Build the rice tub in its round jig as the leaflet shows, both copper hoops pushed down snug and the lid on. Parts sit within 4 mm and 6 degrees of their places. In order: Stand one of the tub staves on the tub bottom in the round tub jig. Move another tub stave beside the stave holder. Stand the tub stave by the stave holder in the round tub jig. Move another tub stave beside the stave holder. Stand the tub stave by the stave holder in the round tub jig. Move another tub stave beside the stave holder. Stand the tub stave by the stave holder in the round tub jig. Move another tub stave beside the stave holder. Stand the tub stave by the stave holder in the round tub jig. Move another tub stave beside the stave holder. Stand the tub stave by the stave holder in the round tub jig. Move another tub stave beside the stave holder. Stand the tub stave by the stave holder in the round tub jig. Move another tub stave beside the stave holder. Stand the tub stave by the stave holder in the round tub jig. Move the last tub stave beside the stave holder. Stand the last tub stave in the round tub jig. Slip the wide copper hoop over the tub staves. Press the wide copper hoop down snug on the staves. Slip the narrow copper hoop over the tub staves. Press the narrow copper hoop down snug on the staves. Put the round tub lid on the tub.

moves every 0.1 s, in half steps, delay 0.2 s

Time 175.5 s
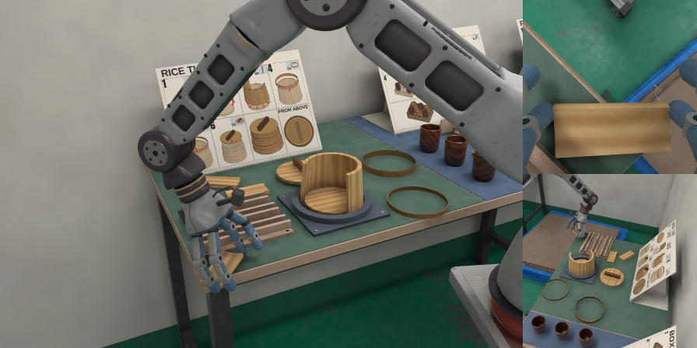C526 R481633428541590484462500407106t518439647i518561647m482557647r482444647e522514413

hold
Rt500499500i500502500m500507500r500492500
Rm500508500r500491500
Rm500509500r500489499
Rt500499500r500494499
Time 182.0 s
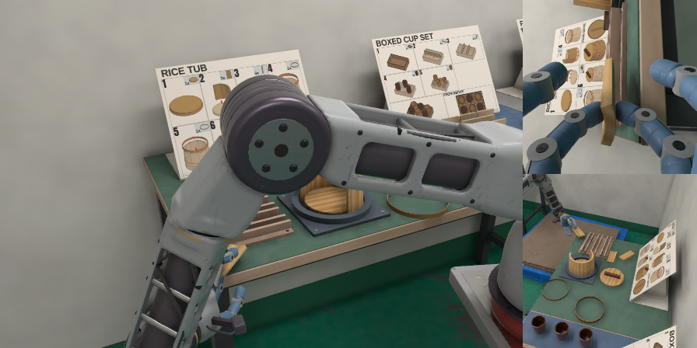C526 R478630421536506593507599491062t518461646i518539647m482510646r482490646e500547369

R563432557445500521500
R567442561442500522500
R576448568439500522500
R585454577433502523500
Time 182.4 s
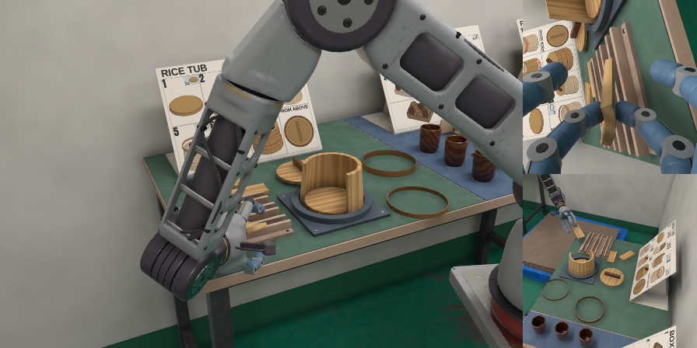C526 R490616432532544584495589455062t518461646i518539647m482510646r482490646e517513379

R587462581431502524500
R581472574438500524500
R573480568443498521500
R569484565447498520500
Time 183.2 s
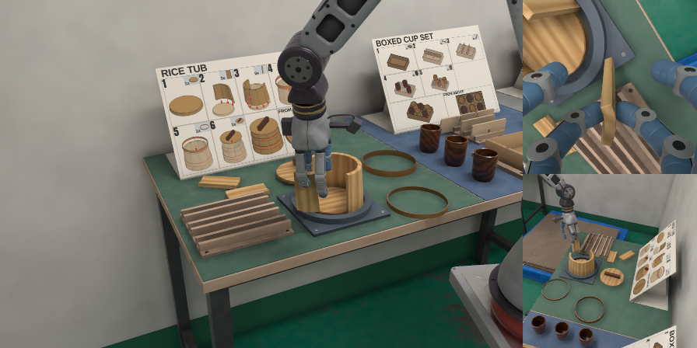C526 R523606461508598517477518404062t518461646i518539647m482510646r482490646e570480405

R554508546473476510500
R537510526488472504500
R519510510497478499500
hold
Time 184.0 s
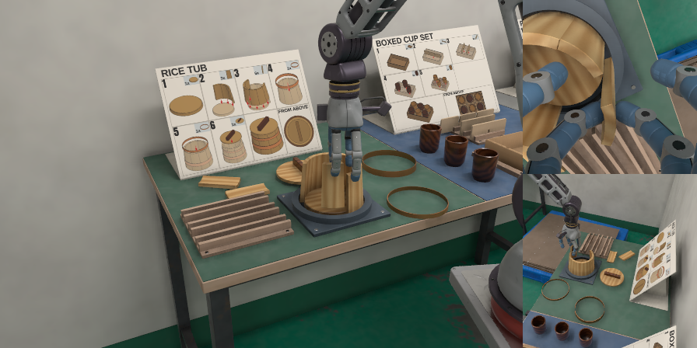C526 R537608472500600492496492400062t518461646i518539647m482510646r482490646e576483419

R506514503501488502500
R508516502501486502500
R508516502500488500500
R505514502500490500500
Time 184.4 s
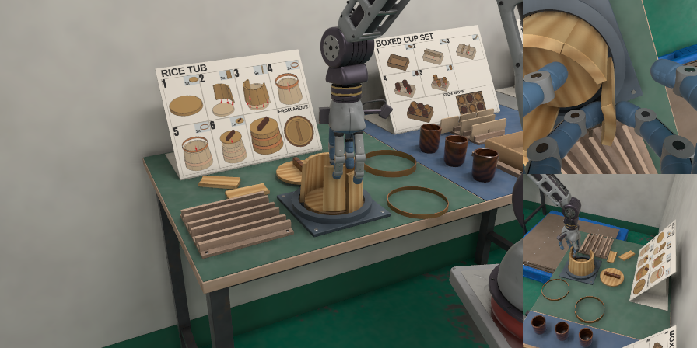C526 R538610473500600493503493400062t518461646i518539647m482510646r482490646e576483419

R504514503500492500500
R505512502500494500500
R503512501500496500500
R500514500
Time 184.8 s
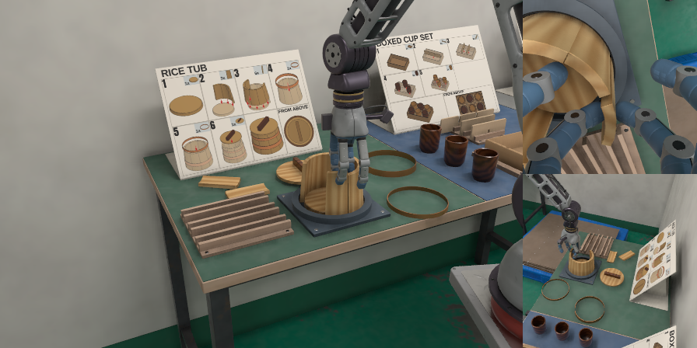C526 R539613473500600493510493401062t518461646i518539647m482510646r482490646e575484421

R500514500500498500500
R500510500
hold
hold
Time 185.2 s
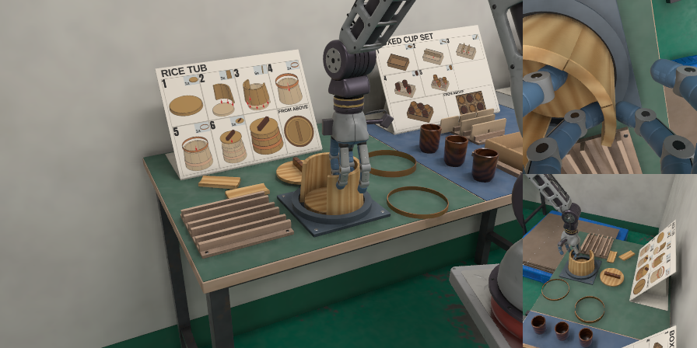C526 R540616473500600493512493401062t518461646i518539647m482510646r482490646e574485423

Rm500506500r500496500
Rm500510500r500493500
Rm500509499r500490500
Rm500508499r500493500
Rm500500501r500500501
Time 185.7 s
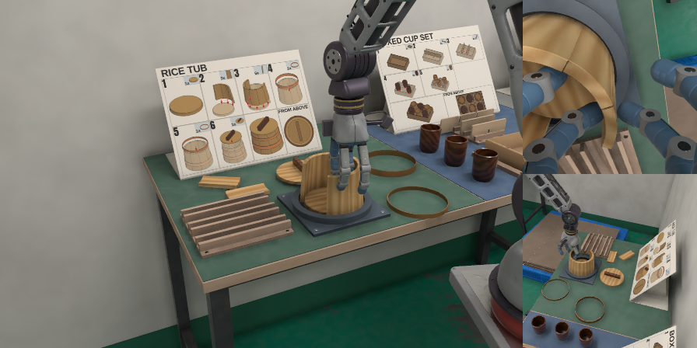C526 R539616473500600493512493401062t518461646i518539647m482516646r482486646e574485423

Rm500497501r500504501
Rm500495501r500505500
Rr500504500
hold
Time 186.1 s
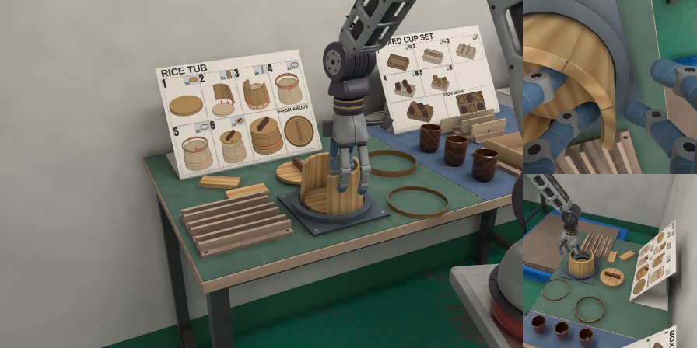C526 R540616473500600493512493401062t518461646i518539647m482518646r482484647e574485424

hold
R500498500t500504500i500496499m500503500r500497500
R500490500i500496500m500520500r500478500
R495480503500502500500t500501500i500499500m500523500r500475500
R483468514504508500500t500495500i500505500m500523500r500476500
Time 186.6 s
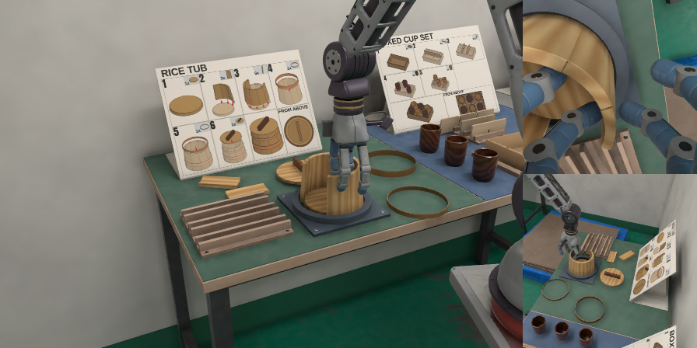C526 R540616473500600493512493401061t518461646i518538647m482515646r482487647e574485423

R464460526507518501500t500491500i500509500m500517500r500483499
R439462542512534501500t500489500i500512500m500514500r500486500
R418470558518548499500t500488500i500512500m500512500r500487500
R408482566522558502500t500488500i500512500m500512500r500487500
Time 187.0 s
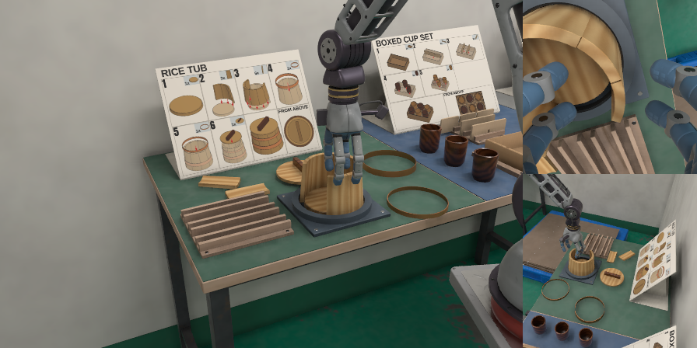C526 R536610476499600495505495400064t518459646i518540647m482540647r482461647e575484421

R405494567523562508500t500488500i500512500m500512500r500488500
R403510568521564514500t500489500i500512500m500512500r500488500
R403522568520564516500t500490500i500511500m500510500r500490500
R406536566520564521500
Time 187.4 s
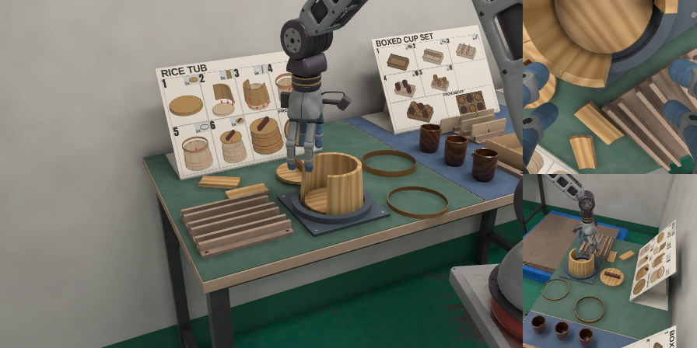C526 R517605490498599510465509407094t518445647i518554647m482555647r482445647e566488424

R411548562519562526500t500497500
R419560557516556530500
R431568549513550529500
R449562536508538523500
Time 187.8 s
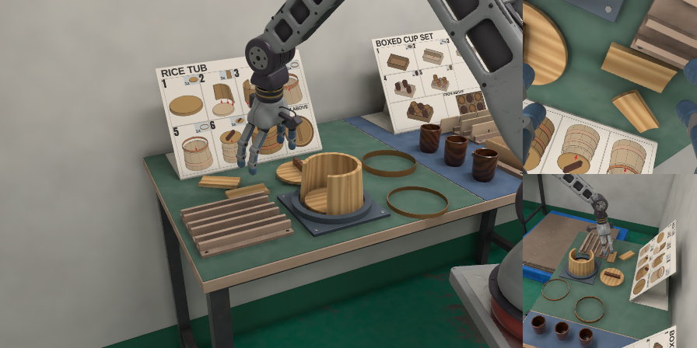C526 R496612505493596526425512435114t518435647i518565647m482564647r482436647e553498432

R466548525504524516500
R484526513503512510500
R495510503
hold
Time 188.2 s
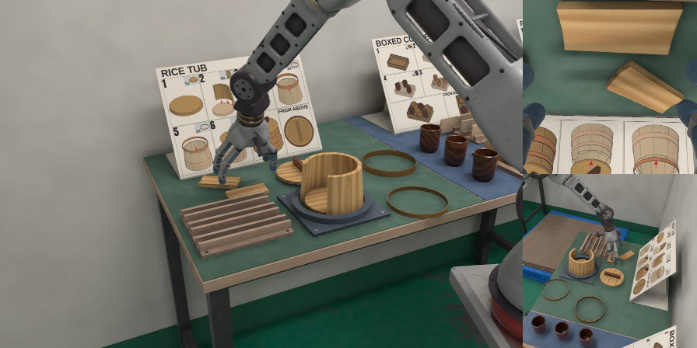C526 R484624513486593534408501460114t518435647i518565647m482564647r482436647e545508439

hold
R502510499
R500520500502500499500
R498530501
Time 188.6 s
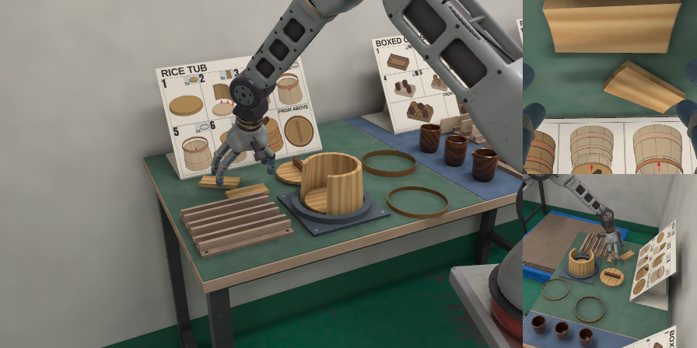C526 R483626514485592535408500461114t518435647i518565647m482564647r482436647e544509439

R497534499
R499530498
R499522498
R500510500
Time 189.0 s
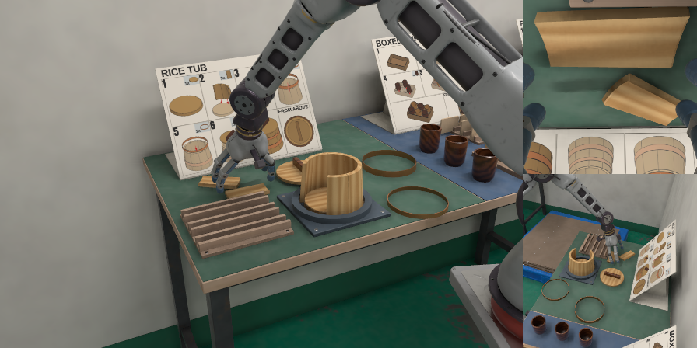C526 R483631514485592536408500461114t518435647i518565647m482564647r482436647e542512441

R500504500
hold
hold
Rt500508500m500497500r500503500
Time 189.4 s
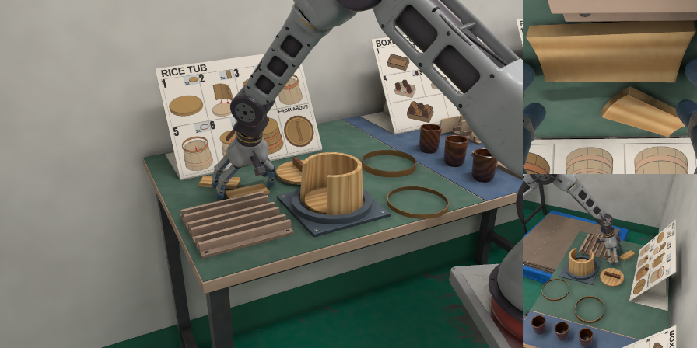C526 R483634513485592536408500461114t518435647i518565647m482564647r482436647e541513442

Rt500513501i500492500
Rt500512501i500488502
Rt500515501
Rt500515500i500492501
Rt500515500
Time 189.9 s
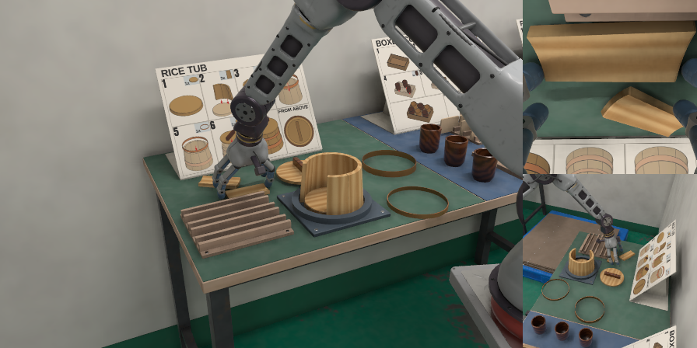C526 R483634513485592536408500461101t518444647i518561647m482562647r482438647e541513442

Rt501514499
Rt501514498
hold
Rt500513498
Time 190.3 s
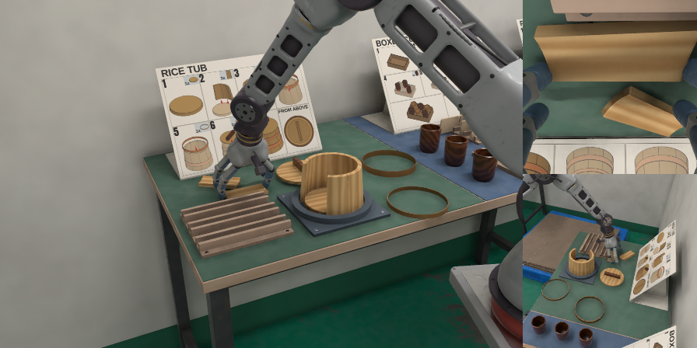C526 R483634514485592536408500461096t518450647i518562647m482561647r482439647e541513442

Rt500513497
Rt500514497
R500500500
R500492500
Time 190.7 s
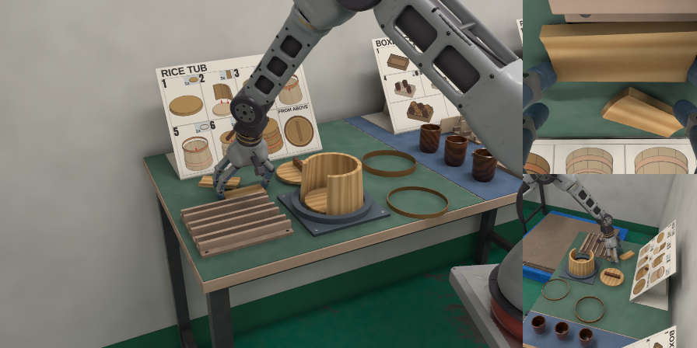C526 R483634513485592536408501461095t519455646i518566646m482561647r482439647e541513442

R500486500
R498478501
R498474501
R500476500
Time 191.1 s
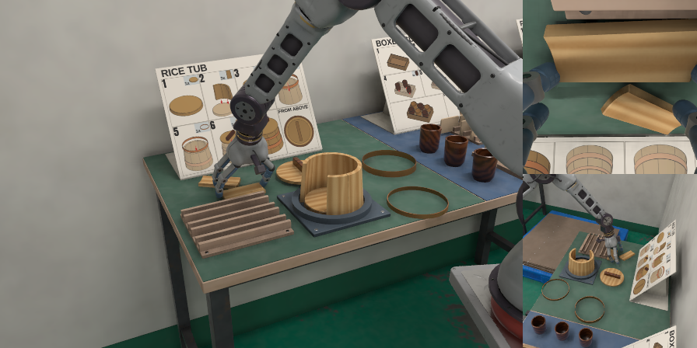C526 R483633513485592536408500461095t519457645i518568645m482561647r482439647e542512441

R500484500
R500490500
hold
hold
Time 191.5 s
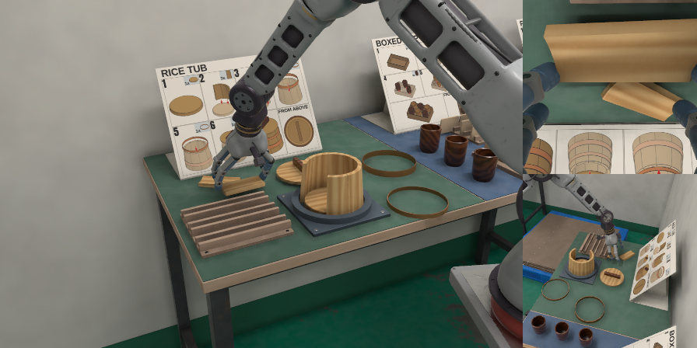C526 R483628513485592536408500461095t519457645i518568645m482561647r482439647e543510440

hold
R507484487500510500500
R515464469500522500500
R523448446498540501500
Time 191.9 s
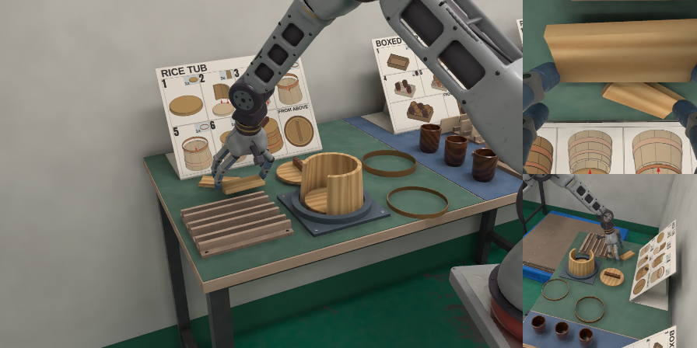C526 R483628513485592536407500462095t519457645i518568645m482561647r482439647e543510440

R529442432496558502500
R538444418498570501500
R542454409497576499500
R544468404496580500500
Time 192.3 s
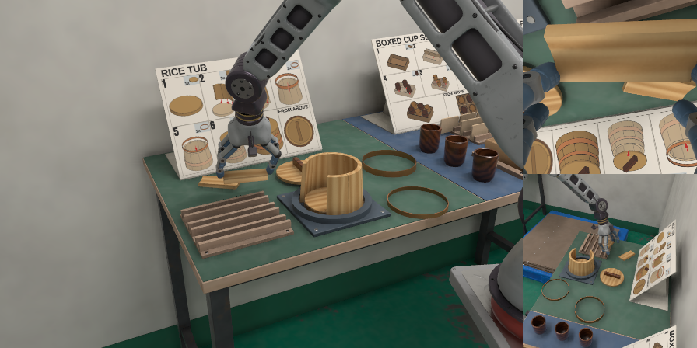C526 R489616501497592538400498496095t519457645i518568645m482561647r482439647e546501431

R547480402496580500500
R548494399496580500500
R548504399496580500500
R547520402496580500500
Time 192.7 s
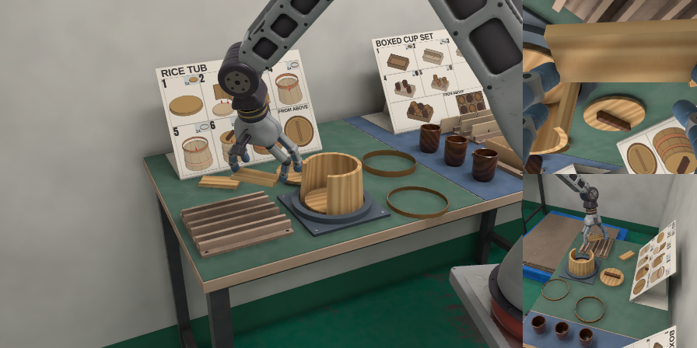C526 R499610480517593532414497552095t519457645i518568645m482561647r482439647e549494419

R548532404496580500500
R545546407496580500500
R541556416496578502500
R536566428496570502500
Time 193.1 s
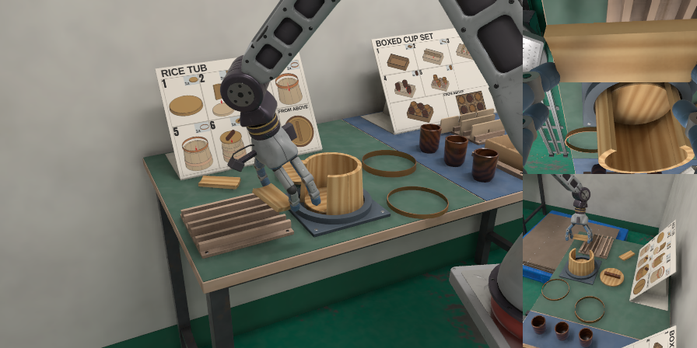C526 R510615459530594516458498591095t519457645i518568645m482561647r482439647e550491414

R529566441496560502500
R519558460496540502500
R513546477496520502500
R506528490498508501500
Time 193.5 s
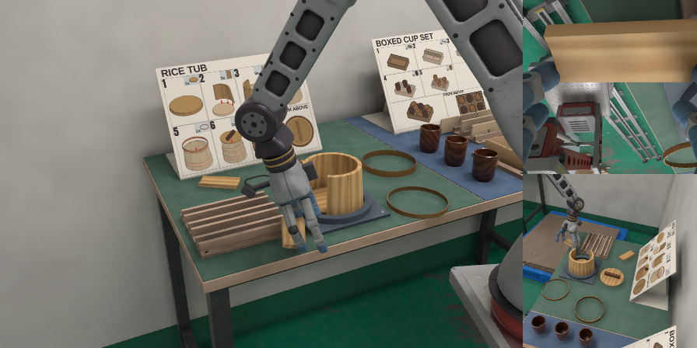C526 R517629444532595498506500600095t519457645i518568645m482561647r482439647e546494415

R501516497
hold
hold
R500500500
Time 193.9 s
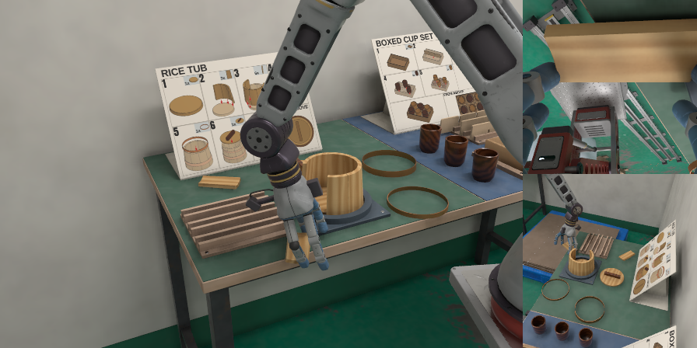C526 R518635442531595496512501599095t519457645i518568645m482561647r482439647e543497417

hold
Rt500494501i500502501m500501499r500499499
Rt500486500i500499502
Rt500484500i500496504m500501500r500499500
Ri500500502
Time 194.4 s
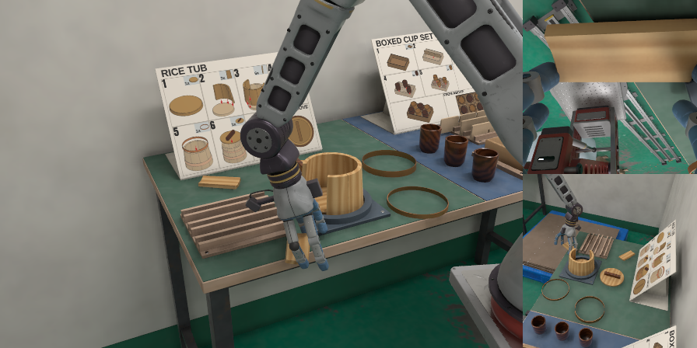C526 R518635442531595496512501599098t519455645i518569645m482561647r482439647e543497417

Rt500501500i500504499
Rt500507500i500506498
Rt500505501
Rt500500502i500503500
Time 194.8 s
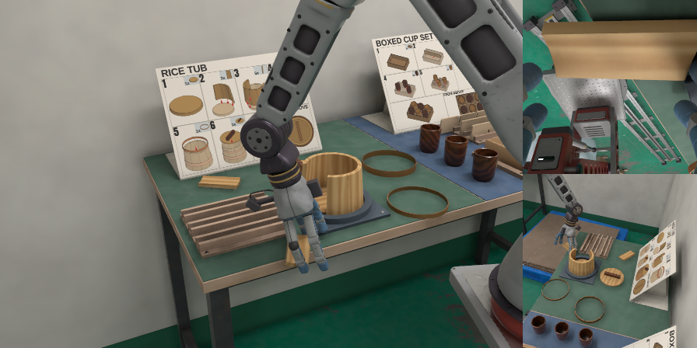C526 R518635442531595496511501599110t519443645i518570647m482563647r482437647e543497417

Rt500497502
Rt500497501
Ri500503500
Ri500504500
Ri500505499
R501498502t499491500i500492499m500503500r500497500
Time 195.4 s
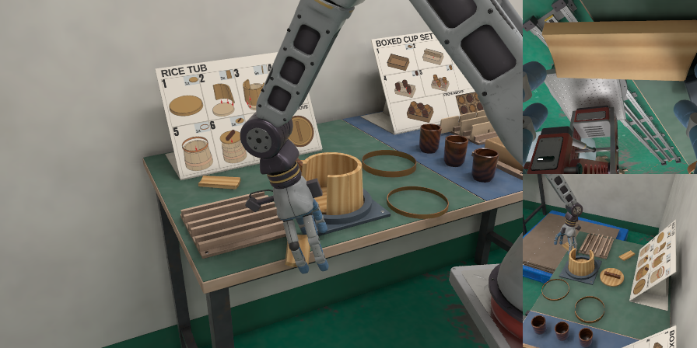C526 R518635441531595496511501599112t519444647i518573647m482562647r482438647e543497417

R503490501t499487500i500494498m500507500r500493500
R501478497499500498500t500486500i500497498m500509500r500491500
R500464487498494492500i500504499
R498456476496484484500i500505500
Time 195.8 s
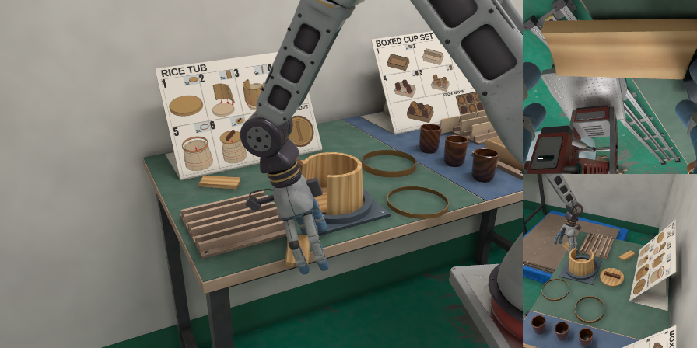C526 R518634442531595496511501599114t518437647i518567648m482565647r482435647e544496417

R497458465491470471500t500499500
R493464458486458457500
R486472457481448449500
R482478458481444444500
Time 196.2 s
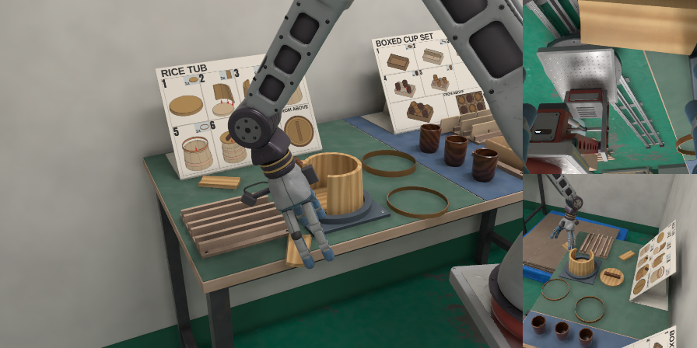C526 R518625437543590497499504600126t519428647i518572647m482572647r482428647e543495412

R479484457482442441500
R478488455481442440500
R477492453479442441500
R478498451480442442500
